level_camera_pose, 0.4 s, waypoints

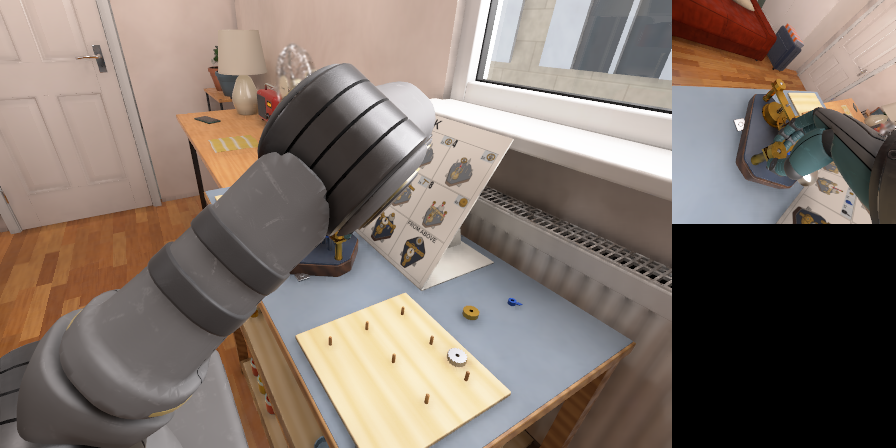R 9 337 561, 1 100 0, -83 1 56, 19, tips 12 22 104, 20 54 105, 5 54 105. Base. Camera 428, 0 50 87, 100 -1 0
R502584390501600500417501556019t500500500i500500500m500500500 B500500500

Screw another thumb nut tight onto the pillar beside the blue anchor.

R502584390500600499501501600004t502510498i500496499m500496498
